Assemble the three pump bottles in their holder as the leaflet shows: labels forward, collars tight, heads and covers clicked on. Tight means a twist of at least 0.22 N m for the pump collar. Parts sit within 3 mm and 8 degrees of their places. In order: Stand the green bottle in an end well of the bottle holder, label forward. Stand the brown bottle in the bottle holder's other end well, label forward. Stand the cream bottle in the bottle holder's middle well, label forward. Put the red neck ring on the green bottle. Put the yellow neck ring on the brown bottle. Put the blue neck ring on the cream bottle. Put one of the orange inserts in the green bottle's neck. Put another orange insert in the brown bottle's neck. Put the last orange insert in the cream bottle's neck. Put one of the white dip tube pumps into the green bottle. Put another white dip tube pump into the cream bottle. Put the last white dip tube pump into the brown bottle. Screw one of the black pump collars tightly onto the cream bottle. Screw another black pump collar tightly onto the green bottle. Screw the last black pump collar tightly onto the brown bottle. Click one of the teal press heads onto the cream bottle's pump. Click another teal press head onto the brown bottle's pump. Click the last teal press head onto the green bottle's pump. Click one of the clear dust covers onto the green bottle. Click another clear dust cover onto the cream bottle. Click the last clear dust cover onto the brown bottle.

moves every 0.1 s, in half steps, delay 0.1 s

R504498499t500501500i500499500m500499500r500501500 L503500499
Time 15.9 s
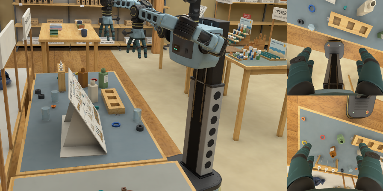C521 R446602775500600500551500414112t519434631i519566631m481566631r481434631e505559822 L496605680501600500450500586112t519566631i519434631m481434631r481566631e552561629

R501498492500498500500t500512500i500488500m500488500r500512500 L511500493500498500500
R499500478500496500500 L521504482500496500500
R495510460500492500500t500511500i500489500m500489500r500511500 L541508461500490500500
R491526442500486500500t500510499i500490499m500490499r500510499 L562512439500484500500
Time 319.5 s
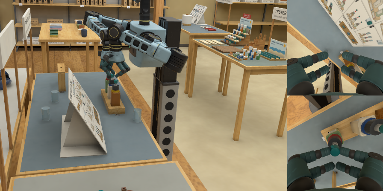C521 R452645719499600500484500401013t519486608i519515608m481509606r481491606e419577787 L472622622500600500413500549026t519521609i519479609m481479609r481521609e542596614

R502518502
R500518504i500491496m500498498r500502498
Rt500505498
Ri500492497
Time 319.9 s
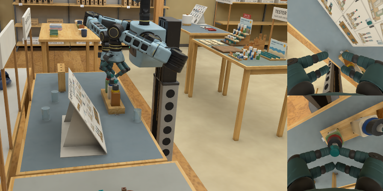C521 R452647719500600500484500401012t519485608i519514606m481507605r481492605e419578787 L472622622500600500413500549026t519521609i519479609m481479609r481521609e542596614

hold
hold
R502500504 L487498511t500506502i500494502m500494502r500506502
R502494504t500504498i500494498 L473498523
R502494504t500501499i500498499 L444498543i500495502
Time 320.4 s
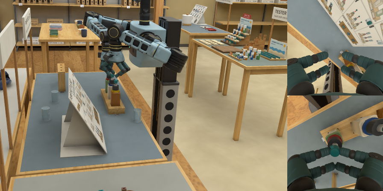C521 R452646719500600500484500401013t519485608i519514607m481507605r481493604e419578787 L471622622500600500413500549031t519524610i519477610m481477610r481523610e540595613

R502494502t500499500i500501499m500501500r500499500 L417498562
R502482502t500497500i500503499m500503500r500497500 L392500581
R500466502500502500500t500495499i500504499m500506500r500494500 L375500594
R498434508t500494500i500507501m500510503r500490503 L369502602e344454496
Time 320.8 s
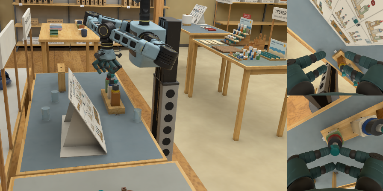C521 R452644719499600500484500401017t519483609i519517607m481509605r481491604e419577787 L456622633501600499413501549037t519527611i519473611m481474611r481527611e520589608

R493406516500506500500t500497500i500504501m500510503r500490503 L367504603502502502500e341456514
R482396537500516500500t500499501i500502502m500508504r500492504 L367506603
R467404562500528500500 L365510603
R447430593500548500500m500503502r500497502 L365516603
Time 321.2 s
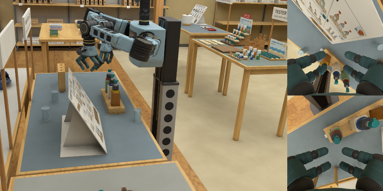C521 R449629723499600500478500402026t519479609i519521608m481519608r481481608e421570796 L433623650502600500413502549038t519527611i519473611m481473611r481527611e492582612

R432458621500568498500e533498646 L365520603
R425482638500586498500e548512661 L367528603
R428492649502596498500 L369534602
R434498653502604500500 L373546598
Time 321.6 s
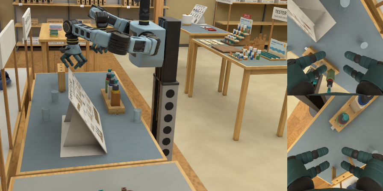C521 R437622743500600499441499419026t519479609i519521609m481521609r481479609e428572822 L409627667503600500413502550038t519527611i519473611m481473611r481527611e468580627

R442498653502610500500 L379560590500502506500
R450500654502612500500 L396574579
R458500656504612500500 L415586564
R466500658504610500500 L440590545
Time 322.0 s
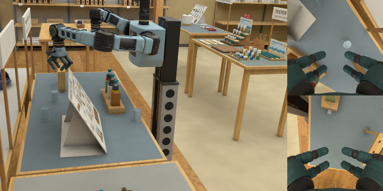C521 R427622769500600498404499471026t519479609i519521609m481521609r481479609e446581846 L388638682502600500414502550038t519527611i519473611m481473611r481527611e453585647

R474500661504608500500 L463590526
R482500661504602498500 L481580511
R488500658504594498500 L494566504
R493500642504576498500e593550525 L498548498
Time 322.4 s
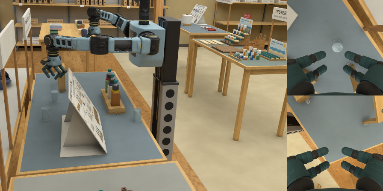C521 R422622797500600499406501533026t519479609i519521609m481521609r481479609e467591857 L382652687501600500414501550038t519527611i519473611m481473611r481527611e450592654

R496500620504560500500e571540514 L500532498
R500500588504540500500e546530506 L502516498
R501500558504524500500 L502506498
R502500530504512500500
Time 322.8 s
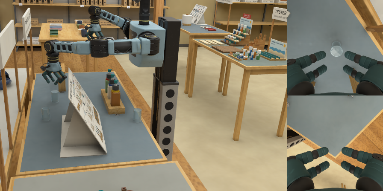C521 R421622817500600499422501562025t519479609i519521609m481521609r481479609e478597859 L381658687500600500414500550038t519527611i519473611m481473611r481527611e450594654

hold
R502500502502502500500
hold
hold
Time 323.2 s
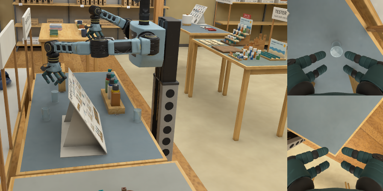C521 R421622819500600500424500565025t519479609i519521609m481521609r481479609e478597859 L381658687500600500414500550038t519527611i519473611m481473611r481527611e450595654

hold
hold
hold
R504498494 L504498496
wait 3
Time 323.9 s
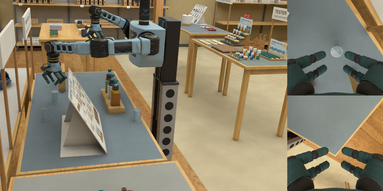C521 R421622819500600500424500565025t519479609i519521609m481521609r481479609e478597859 L381658687500600500414500550038t519527611i519473611m481473611r481527611e450594653

R502498498
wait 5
L502514502
L502528504
L500550508
L500562508
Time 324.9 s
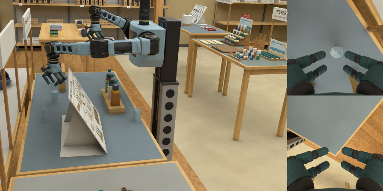C521 R421622819500600500424500565025t519479609i519521609m481521609r481479609e478597859 L381661688500600500413500550038t519527611i519473611m481473611r481527611e450597655

L500570506500502500500
L502568502
L502554500
L502536498
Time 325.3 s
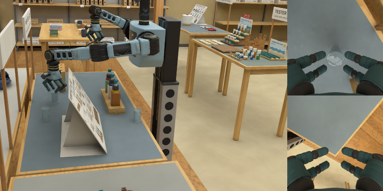C521 R421622819500600500424500565025t519479609i519521609m481521609r481479609e478597859 L381673689501600500414501551038t519527611i519473611m481473611r481527611e449602658

L502518500
hold
hold
Lt500497498i500503498m500503498r500497498
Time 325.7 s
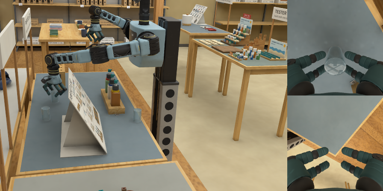C521 R421622819500600500424500565025t519479609i519521609m481521609r481479609e478597859 L381676689500600500414500551038t519527611i519473611m481473611r481527611e449604659

hold
Lt500497498i500503498
Lt500496499i500504499m500503499r500497499
Lt500495500i500505500m500505500r500495500
Lt500495500i500505500m500505500r500495500
Lt500495500i500505500m500505500r500495500
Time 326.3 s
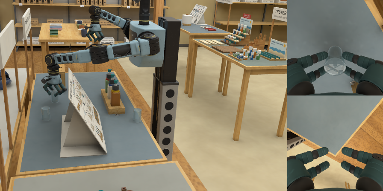C521 R421622819500600500424500565025t519479609i519521609m481521609r481479609e478597859 L381676689500600500414500551025t519520610i519479610m481479610r481521609e449604659

Lt500499500i500501500m500501500r500499500
Lt500497498i500504497m500504497r500496497
Lt500495496i500508495m500508495r500492495
Lt500493495i500511493m500511493r500490493
Li500510494
Lm500509495r500492495
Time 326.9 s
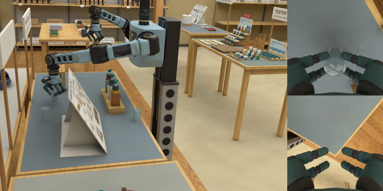C521 R421622819500600500424500565025t519479609i519521609m481521609r481479609e478597859 L381676689500600500414500551021t519518608i519481608m481481608r481518608e449604659

Lt500496498i500507496m500507496r500494497
Lt500497499i500506497m500505497r500495498
hold
hold
L504488498
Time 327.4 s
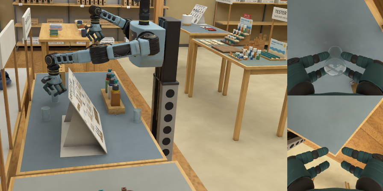C521 R421622819500600500424500565025t519479609i519521609m481521609r481479609e478597859 L381676689500600500414500551022t519519609i519481608m481481608r481519609e449604659

L504472498
L504444498
L508418500
L516386505t500496498m500506497r500494497
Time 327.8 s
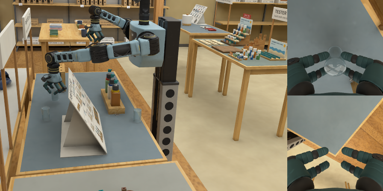C521 R421622819500600500424500565025t519479609i519521609m481521609r481479609e478597859 L381671689500600500414500551022t519519609i519481608m481481608r481519609e449600656

L530364509t500495497i500507496m500507496r500493496
L549354516i500508495m500508495r500492495e514424461
L569354525t500494497m500509495r500491495e522424457
L592366535e528428455
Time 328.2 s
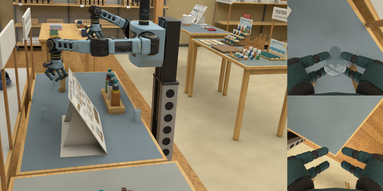C521 R421622819500600500424500565025t519479609i519521609m481521609r481479609e478597859 L386648691499600500414499551021t519519608i519481608m481481608r481519608e452587649

L612382542
L630402549
L642422553
L651442556
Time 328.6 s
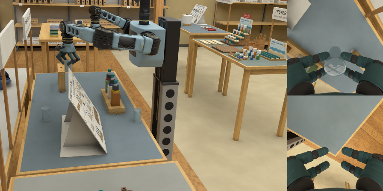C521 R421622819500600500424500565025t519479609i519521609m481521609r481479609e478597859 L405628699499600500414499551021t519518608i519481608m481481608r481518608e458578641

L655458558
L653472558
L647484555502500496500
L636492551e504476508
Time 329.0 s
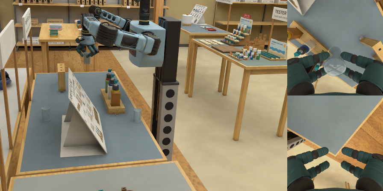C521 R421622819500600500424500565025t519479609i519521609m481521609r481479609e478597859 L431621709499600499414499551021t519518608i519481608m481481608r481518608e461573639

L622500546
L604506537
L585514530
L555526521
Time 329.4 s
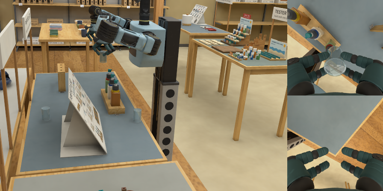C521 R421622819500600500424500565025t519479609i519521609m481521609r481479609e478597859 L451621717499600500414499551021t519518608i519481608m481481608r481518608e460570641

R502498498 L531538512
L514536503
L506528500t500497498i500505497m500505497r500495497
L504516498
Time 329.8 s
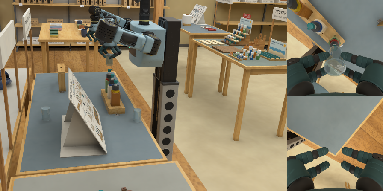C521 R421622819500600500424500565025t519479609i519521609m481521609r481479609e478597859 L456627719500600500414500551021t519518608i519481608m481481608r481518608e459572642

hold
Li500506497
hold
hold
hold
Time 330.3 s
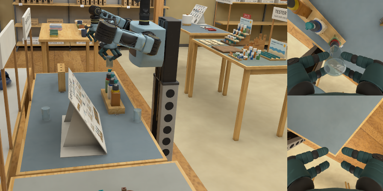C521 R421622819500600500424500565025t519479609i519521609m481521609r481479609e478597859 L456629719501600500414500551021t519519608i519481608m481481608r481519608e459572642

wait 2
L506510498498500504500
L510524499498500510500
L512540501495500516500
L514548501495500518500
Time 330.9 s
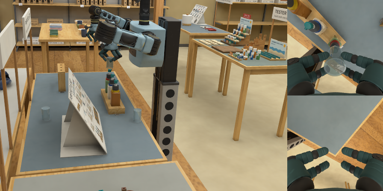C521 R421622819500600500424500565025t519479609i519521609m481521609r481479609e478597859 L457632719496600498414497551021t519519608i519481608m481481608r481519608e458572643

L510546501t500496498i500507496m500507497r500493496
L508536498i500508496m500508496
L504524498500500504500t500495497i500509495m500509495r500492495
L502516498500500502500t500496498i500507496m500507496r500493496
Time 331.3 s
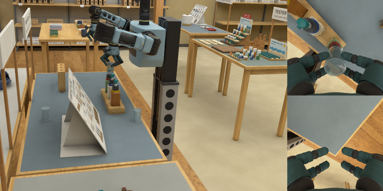C521 R421622819500600500424500565025t519479609i519521609m481521609r481479609e478597859 L458639719491599497414494551021t519519608i519481608m481481608r481519608e457573645

L498508498t500497498i500505497m500505497r500494497
L494504498
L494504496502500494500
L496506496502500490500
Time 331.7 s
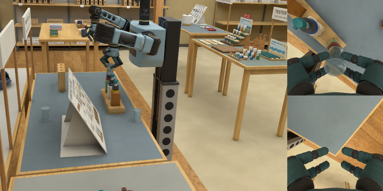C521 R421622819500600500424500565025t519479609i519521609m481521609r481479609e478597859 L457641719491600497414494551022t519519608i519481608m481481608r481519608e456574645

L498512496505500486500
L498518498505500484500
L500524498
L502526498
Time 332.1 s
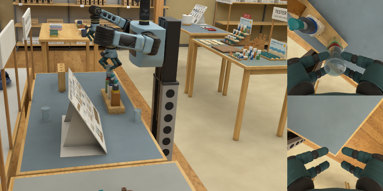C521 R421622819500600500424500565025t519479609i519521609m481521609r481479609e478597859 L457644718500600499414500551022t519519608i519481608m481481608r481519608e456578643

L502526498
L502522500
L502518500
L502518498i500506497
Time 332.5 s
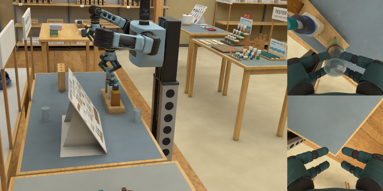C521 R421622819500600500424500565025t519479609i519521609m481521609r481479609e478597859 L457647719500600499414500551021t519519608i519481607m481481608r481518608e456580643

L502518498t500496498i500507497m500507497r500493496
L502516498t500495499i500508497
Lt500495498i500508496m500508496r500492496
hold
hold
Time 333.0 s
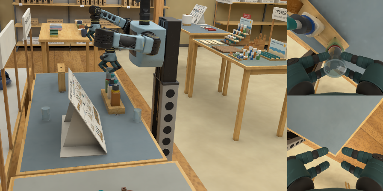C521 R421622819500600500424500565025t519479609i519521609m481521609r481479609e478597859 L456647719500600500414500551021t519518607i519482606m481482607r481518607e456580643

R495502484t500494502i500506502m500506502r500494502 L502504498
R488506465 L502496498t500496499i500506498m500506498r500494498
R475514437500498500500 L502496498t500499499i500502499m500502499r500498499
R466522410500496500500i500503501 L504494498t500501500i500499500m500499500r500501500
R456530384498494500500 L504482498t500503499i500497499m500497499r500503499
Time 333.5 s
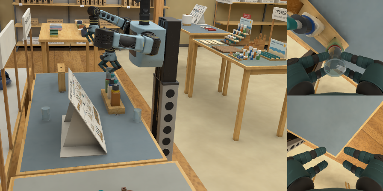C521 R418624812500600501424500565036t519474611i519526611m481526611r481474611e470593858 L456647719500600499414500551022t519519607i519481607m481481607r481519608e456580643

R449536363498494502500 L502462496t500504500i500497500m500496500r500504500
R443538353498492502500 L500428492500498500500t500506502i500495502m500495502r500505502
R441540349498492502500e372452421 L501398482500496500500t500506503i500494504m500494504r500506503
R441540349498492502500e376462408 L498390456500486500500t500503503i500496503m500497503r500504503
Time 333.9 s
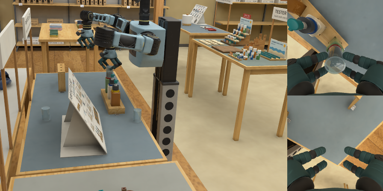C521 R408630789501600501421500562037t519473611i519527611m481526611r481474611e448585848 L456639718500600499414500550031t519524608i519477608m481476608r481523608e458575641

R441538349498492504500e387468396 L494402424500476500500t500501501r500502501
R443538349498490504500 L492432383500458498500
R442540347498490504500 L489460351500444498500
R442540347496492502500 L494482332498430498500e640526387
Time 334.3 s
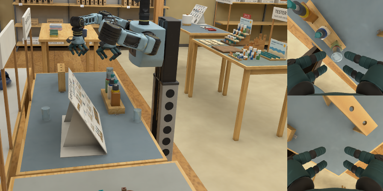C521 R397637764501600501418500557037t519473611i519527611m481526611r481474611e429581828 L455623704500600500406500535036t519526610i519474610m481474610r481526610e472573626

R442540347496492502500 L501494326498420500500e655538400
R441538351496492504500 L513500324498412500500e664544422
R443538359498492504500 L523500327498410500500
R452534377498494504500 L535500328498408498500
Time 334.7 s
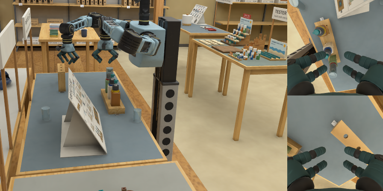C521 R387644738502600501415501553037t519473611i519527611m481526611r481474611e419583803 L454622674500600501401500488036t519526610i519474610m481474610r481526610e501580610

R461528398 L545500330496410498500
R470520424 L552500334496414498500
R479512447498498504500 L560500341496422498500
R487506471 L559500359496436498500
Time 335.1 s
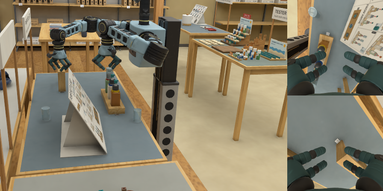C521 R380649720502600501414501552037t519473611i519527611m481526611r481474611e418587785 L461622645500600502420501440036t519526610i519474610m481474610r481526610e528590609

L556500381496450498500e579536526
L542500414496466498500
L529500443496478498500
L515500471
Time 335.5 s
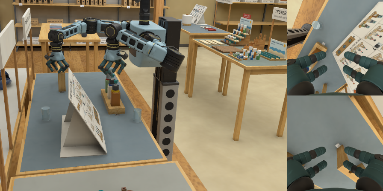C521 R379650718501600501414500551037t519473611i519527611m481526611r481474611e418587783 L470622625500600501440501420036t519526610i519474610m481474610r481526610e540596613

hold
hold
hold
hold
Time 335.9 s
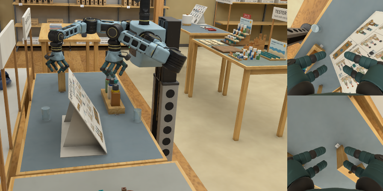C521 R379650718500600501414500551037t519473611i519527611m481526611r481474611e418587783 L471622622501600500443500418036t519526610i519474610m481474610r481526610e541596613

hold
hold
R500500506 L500498506
hold
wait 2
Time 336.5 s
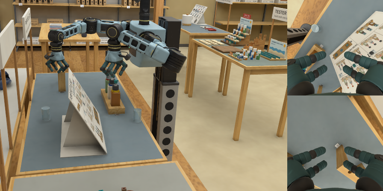C521 R378650718500600500414500551037t519473611i519527611m481526611r481474611e418587783 L470622623501600500442500418036t519526610i519474610m481474610r481526610e541596613

hold
hold
B501504500
B502511500
B504520500
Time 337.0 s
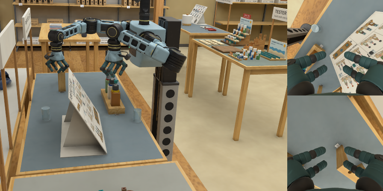C521 R378650717500600500414500551037t519473611i519527611m481526611r481474611e418587781 L471622621501600499442500418036t519526610i519474610m481474610r481526610e541596611

B505529501
B507537501
L504502496 B508544500
B509549500
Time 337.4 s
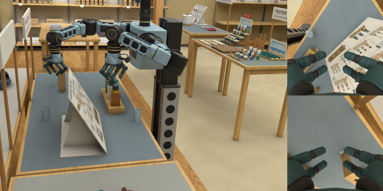C521 R379650700500600500414500551037t519473611i519527611m481526611r481474611e419587765 L472622605501600500443500418036t519526610i519474610m481474610r481526610e542596595

B510553501
R502498502 B511557501
B511559501
B511560501
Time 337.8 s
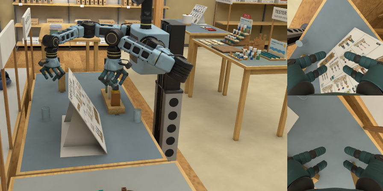C521 R381650675500600500414500551037t519473611i519527611m481526611r481474611e420587740 L474622580501600500443500418036t519526610i519474610m481474610r481526610e544596570

B511559501
B511558501
B511554501
B510549500
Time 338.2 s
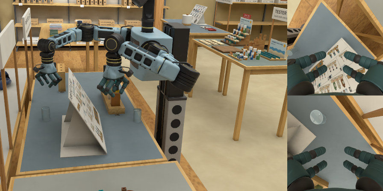C521 R383650649500600501414500551037t519473611i519527611m481526611r481474611e422587714 L476622554501600500443500418036t519526610i519474610m481474610r481526610e546596545

B508544500
B507537501
B505529501
B504521500
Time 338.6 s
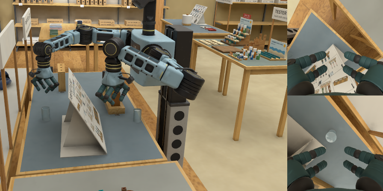C521 R384650631500600501414500550037t519473611i519527611m481526611r481474611e423587698 L477622537501600500443500418036t519526610i519474610m481474610r481526610e547596528

B502513500
hold
hold
R502508508 B500500500
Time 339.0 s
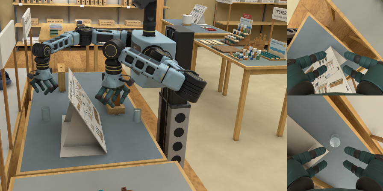C521 R384650629500600501414500550037t519473611i519527611m481526611r481474611e423587694 L477622534501600500443500418036t519526610i519474610m481474610r481526610e547596525

R501520510500502500500
R502534506
R500540504
R502534504
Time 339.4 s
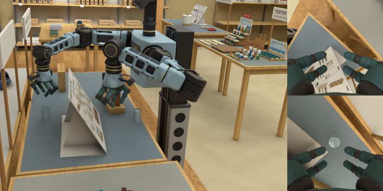C521 R384655629500600501414500551037t519473611i519527611m481526611r481474611e423589694 L477622533501600500443500418036t519526610i519474610m481474610r481526610e548596525

R502524504
R502512504
hold
hold
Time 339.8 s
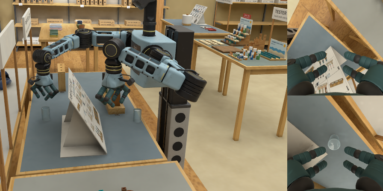C521 R384658630500600501414500551037t519473611i519527611m481526611r481474611e423591694 L477622534501600500443500418036t519526610i519474610m481474610r481526610e548596525

hold
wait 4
R502512500
R502528496
R502550494
